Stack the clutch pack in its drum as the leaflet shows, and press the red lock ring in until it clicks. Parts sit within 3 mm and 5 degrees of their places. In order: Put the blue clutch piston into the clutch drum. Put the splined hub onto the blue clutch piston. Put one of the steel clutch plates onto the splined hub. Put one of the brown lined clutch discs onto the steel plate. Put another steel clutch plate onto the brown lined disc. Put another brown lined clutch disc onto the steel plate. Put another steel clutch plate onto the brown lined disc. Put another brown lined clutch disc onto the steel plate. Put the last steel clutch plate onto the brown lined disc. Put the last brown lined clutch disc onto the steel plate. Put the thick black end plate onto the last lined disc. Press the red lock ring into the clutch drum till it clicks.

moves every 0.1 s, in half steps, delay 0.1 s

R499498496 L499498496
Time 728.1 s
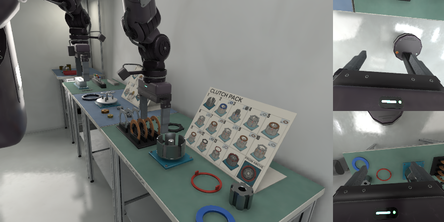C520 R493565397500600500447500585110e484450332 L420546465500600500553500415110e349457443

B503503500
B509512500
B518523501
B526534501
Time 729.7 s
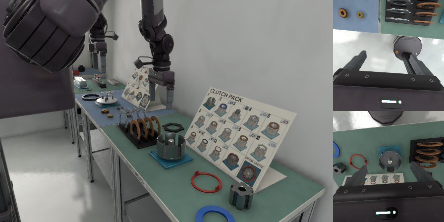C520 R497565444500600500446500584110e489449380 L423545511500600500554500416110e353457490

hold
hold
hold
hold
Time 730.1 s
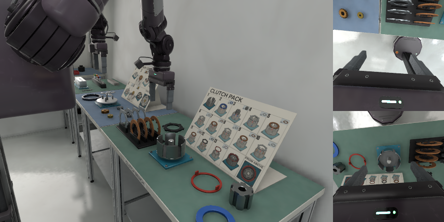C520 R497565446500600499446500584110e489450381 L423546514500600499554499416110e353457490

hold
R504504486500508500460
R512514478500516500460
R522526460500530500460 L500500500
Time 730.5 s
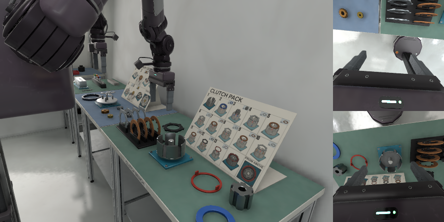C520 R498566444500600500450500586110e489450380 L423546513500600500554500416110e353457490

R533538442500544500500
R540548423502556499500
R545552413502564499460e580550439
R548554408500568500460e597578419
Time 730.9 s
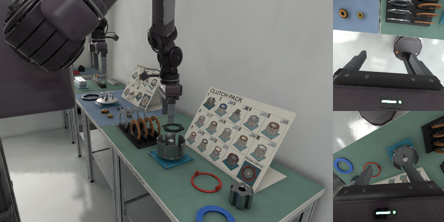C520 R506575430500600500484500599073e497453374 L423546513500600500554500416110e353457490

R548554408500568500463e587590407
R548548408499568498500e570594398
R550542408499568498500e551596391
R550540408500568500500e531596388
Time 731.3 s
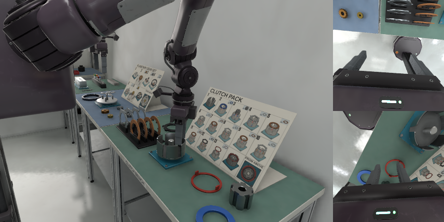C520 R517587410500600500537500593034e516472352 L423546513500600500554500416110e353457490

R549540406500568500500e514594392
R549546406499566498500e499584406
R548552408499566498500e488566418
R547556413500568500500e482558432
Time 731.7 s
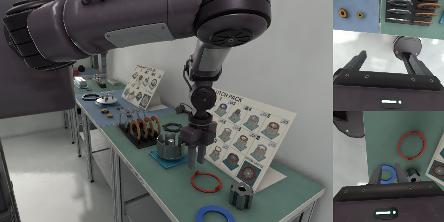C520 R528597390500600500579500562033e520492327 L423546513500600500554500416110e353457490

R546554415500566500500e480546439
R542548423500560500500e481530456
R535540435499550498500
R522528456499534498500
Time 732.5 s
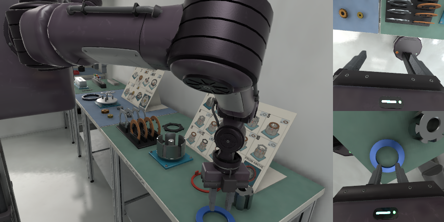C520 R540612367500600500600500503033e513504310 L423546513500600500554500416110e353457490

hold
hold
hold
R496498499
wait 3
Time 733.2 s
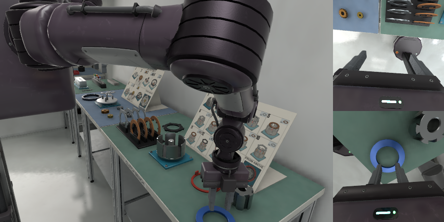C520 R540612367500600500600500503033e513504310 L423546513500600500554500416110e353457490

R498506501
R496518501
R495532504
R495540504e506524515
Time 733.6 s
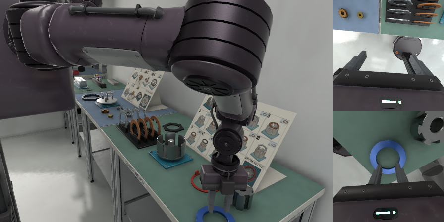C520 R540615367500600500600500503033e514505310 L423546513500600500554500416110e353457490

R494540502
R496536501
R498526501
R498514499
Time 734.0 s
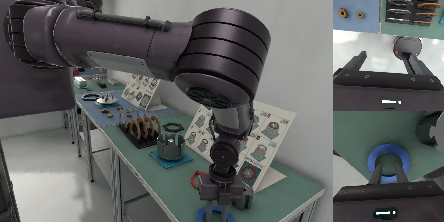C520 R539624368500600499600500503033e515509314 L423546513500600500554500416110e353457490

R498506499
hold
R499498498
hold
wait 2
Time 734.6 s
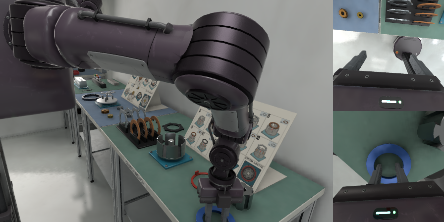C520 R539625368500600500600500503033e515510314 L423546513500600500554500416110e353457490

R498498499500500500521
hold
hold
hold
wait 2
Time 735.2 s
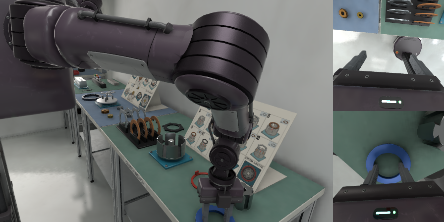C520 R539625368500600500600500503050e515510314 L423546513500600500554500416110e353457490

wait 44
R500494500
R498486501
R495472510
R489458526
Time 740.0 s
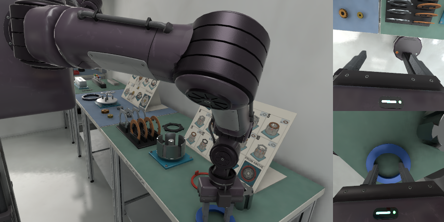C520 R539624368500600499600500503050e515509314 L423546513500600500554500416110e353457490

R481448547
R472440573
R465438592
R464438603e528480573
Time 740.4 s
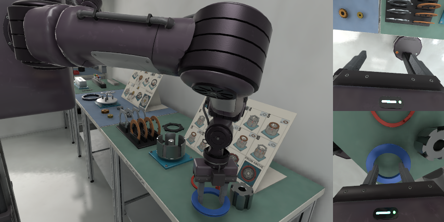C520 R535613378500600500600500504050e517507317 L423546512500600500554500416110e353457490

R461442606e527478582
R461448606e522482587
R459460606e515490600
R456474611e508484612
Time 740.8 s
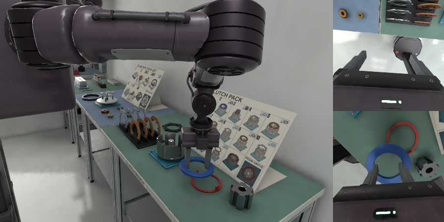C520 R528601402500600499600500503050e523503335 L423546513500600500554500416110e353457490

R457486615e499484621
R458492617e489492618
R457498615e479504617
R458500611e471508611
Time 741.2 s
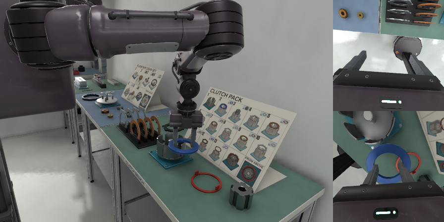C520 R519597428500600499600500503050e523500360 L423546513500600500554500416110e353457490

R462502595e465496598
R471506571e467494577
R484506544
R493506519
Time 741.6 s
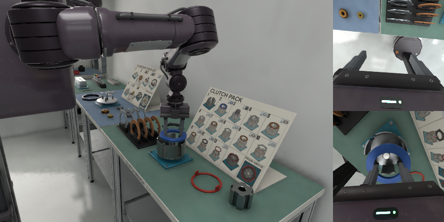C520 R511598450500600499600500503050e516500382 L423546513500600500554500416110e353457490

R499504502502500499500
hold
R499500496
hold
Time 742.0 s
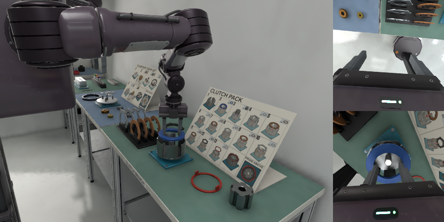C520 R510600453500600500600500503050e514501385 L423546513500600500554500416110e353457490

hold
hold
hold
R500496494
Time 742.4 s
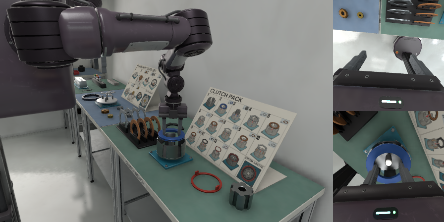C520 R510600453500600500600500503050e514501385 L423546513500600500554500416110e353457490

hold
R501498496
hold
R499498496
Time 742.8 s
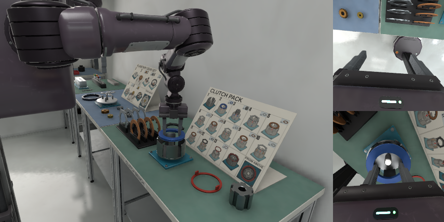C520 R510600453500600500600500503050e514501385 L423546513500600500554500416110e353457490

hold
R499500496
R499506496
R498514494499500498500
R498518494498500499500
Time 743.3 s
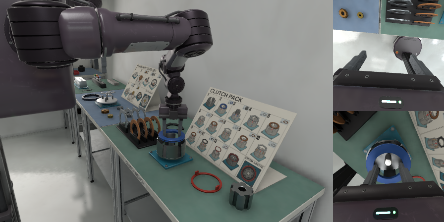C520 R510601453500600500600500503050e514501385 L423546513500600500554500416110e353457490

R499522496
R499526496
R499534496
R499540496
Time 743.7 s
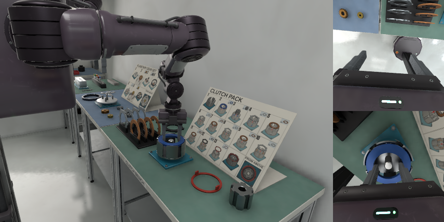C520 R510607453500600498600500503050e513504387 L423546513500600500554500416110e353457490

R499540496
R499536496
R499528496
R499516496
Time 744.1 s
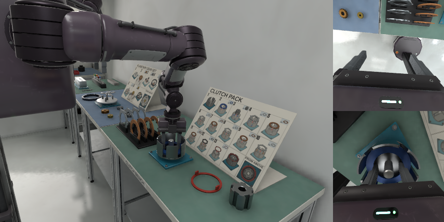C520 R510616453500600498600500503050e512510388 L423546513500600500554500416110e353457490

R499506496
hold
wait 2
R499500496500500500490
hold
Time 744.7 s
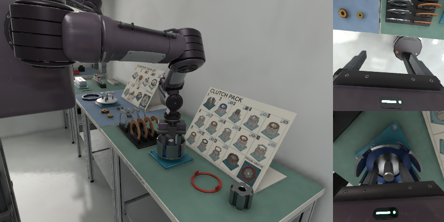C520 R510617453500600499600500503050e512511389 L423546513500600500554500416110e353457490

hold
hold
hold
hold
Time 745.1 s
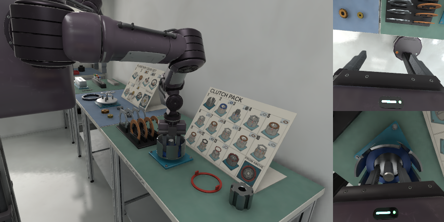C520 R510618452500600499600500503040e512511388 L423546513500600500554500416110e353457490

R499492496
R499482496
R501466496
R501448496
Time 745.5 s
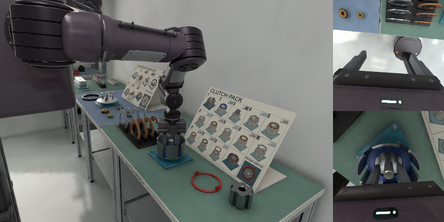C520 R509615452500600499600500504040e512510388 L423546513500600500554500416110e353457490

R509438487500498500500
R521440471
R538456453500498500500
R555478431500496500500
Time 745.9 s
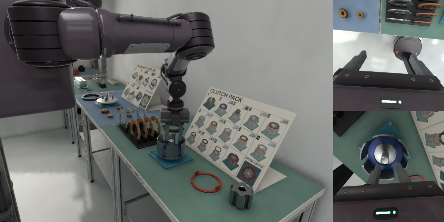C520 R513602449501600499600499505040e515503383 L423546513500600500554500416110e353457490

R567496417501494502500
R573504409501494502500
R574508407500496500500e518486428
R574508407500496500500e513488431
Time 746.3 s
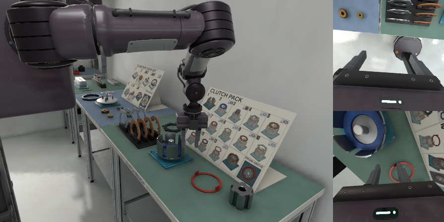C520 R528602430500600499600500509040e521499367 L423546513500600500554500416110e353457490

R575504409500494500500
R576506406500494500500
R576508406502496499500
R576508406502496499500
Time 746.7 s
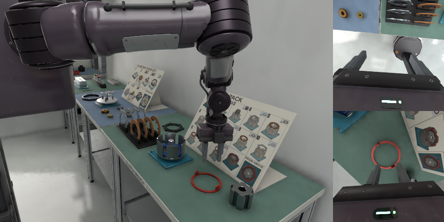C520 R545604410500600499599500513040e524497350 L423546513500600500554500416110e353457490

R570506412500494500500
R563506423e498516465
R547506442500496500500
R530504460
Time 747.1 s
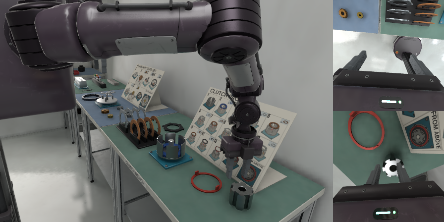C520 R560606391500600500599500516040e523499339 L423546513500600500554500416110e353457490

R516498478
hold
hold
hold
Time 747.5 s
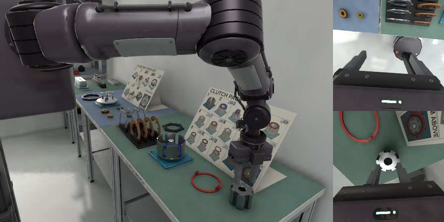C520 R564606387500600500599500517040e523500336 L423546513500600500554500416110e353458490

hold
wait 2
R498500501
hold
hold
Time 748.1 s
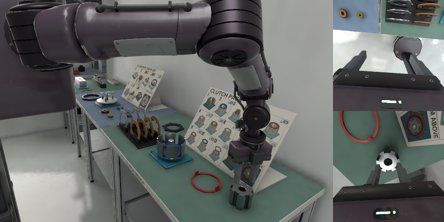C520 R563606388500600500599500517040e523500337 L423546513500600500554500416110e353458490

hold
R498498499500500500540
R498498499500500500540
R498498499500500500540
R498500499500500500540
R499500498500500500540
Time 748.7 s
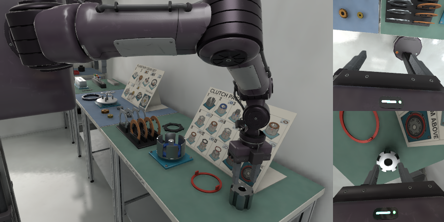C520 R563606388500600500599500517056e523500337 L423546513500600500554500416110e353458490

R499498498499500498530
hold
hold
hold
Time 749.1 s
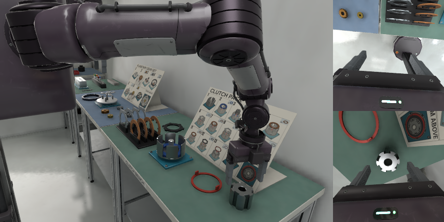C520 R563606388500600500599500517093e523500337 L423546513500600500554500416110e353458490

hold
R498504499
R498512499
R497522497
R497532497
R497536497
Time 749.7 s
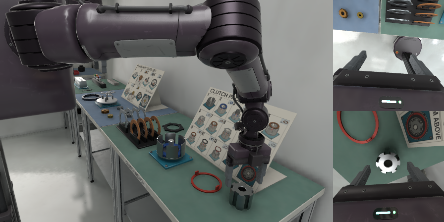C520 R563609388500600500599500517093e523501337 L423546513500600500554500416110e353458490

R498534499
R498528499
R498520499
R498510499
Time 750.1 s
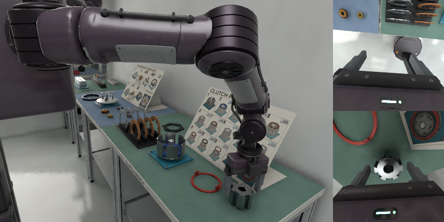C520 R563617388500600499599500517093e523505340 L423546513500600500554500416110e353458490

R498502499
hold
hold
R498498499500502500460
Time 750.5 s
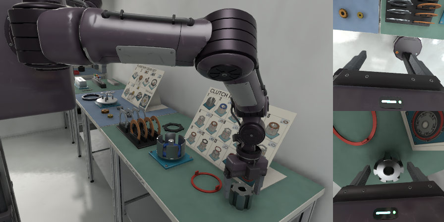C520 R563618388500600500599500517093e523506340 L423546513500600500554500416110e353458490

R498498499500502500460
R498500499500500500460
hold
R499498498
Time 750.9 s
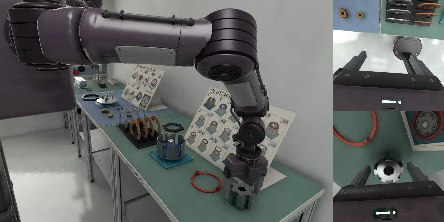C520 R563618388500600499599500517093e523506340 L423546513500600500554500416110e353458490

R499498498502500499460
R498498499502500499460
R498498499500500500490
R498494499500500500490
R498488499500500500490
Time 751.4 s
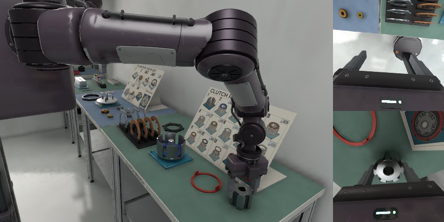C520 R563618388500600500599500517068e523506340 L423546513500600500554500416110e353458490

R491472505500502500500
R482452518500506500500
R470438538502510499500
R452426556502516499500
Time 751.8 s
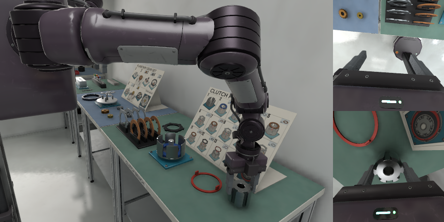C520 R562614389500600499599500514068e523504339 L424546513500600500554500416110e353458490

R440424570499520498500
R432430581500524500500
R429438584500526500500
R427446584500524500500
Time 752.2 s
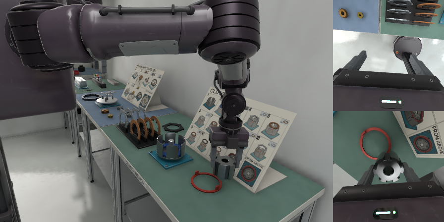C520 R550600404500600500600500499068e523499342 L423546513500600500554500416110e353458490

R425456585502524499500e498488563
R422468588502526499500e494488577
R420478589500524500500e487484589
R421486591500524500500e482494593
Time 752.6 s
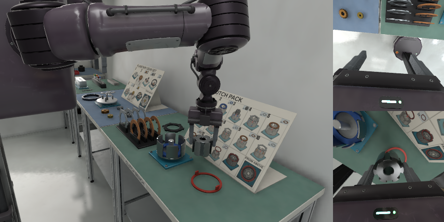C520 R534592424500600500598500479068e523496356 L423546513500600500554500416110e353457490

R423490590502524499500e476496588
R425494583502524499500e469496591
R437496569502520499500e469504578
R453498552502514499500e473508558
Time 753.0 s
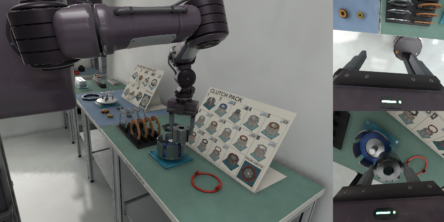C520 R517592444500600499592500462068e518495376 L423546513500600500554500416110e353457490

R471502528500510500500e480508539
R488500508e491508519
R498496499e495502510
R501494496502500499500e497502505
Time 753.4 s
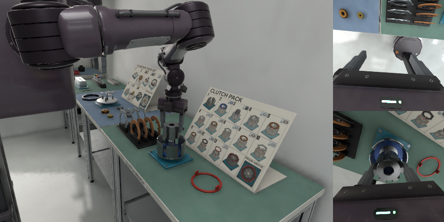C520 R509594453500600499589500454068e514497384 L423546513500600500554500416110e353457490

R497492497e499500502
Re496498507
hold
hold
